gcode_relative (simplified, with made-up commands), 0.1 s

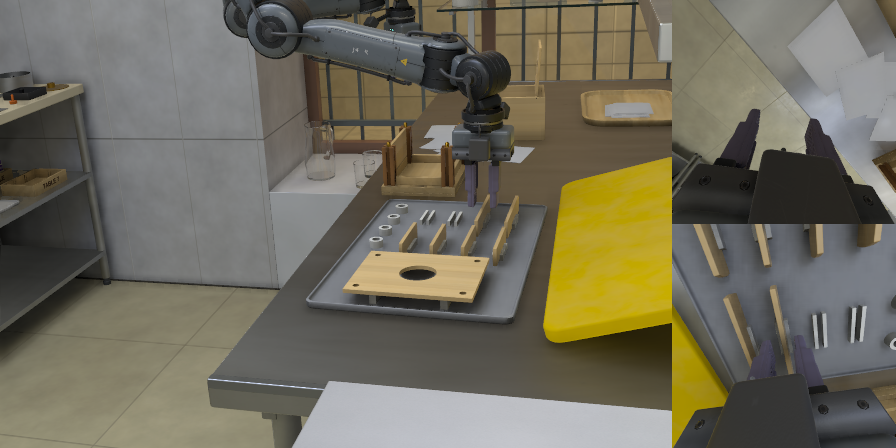R 504 -396 50, -1 0 -100, -94 33 1, 26. L 436 289 142, 0 0 -100, 38 -92 0, 56. Base. Camera 264 -1773 523, -1 94 -34, 100 -2 -7

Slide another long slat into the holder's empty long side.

T1 G91 G1 X-0.4 Y-0.1 Z-5.9 A0.0 B-0.2 C0.0 S25.8
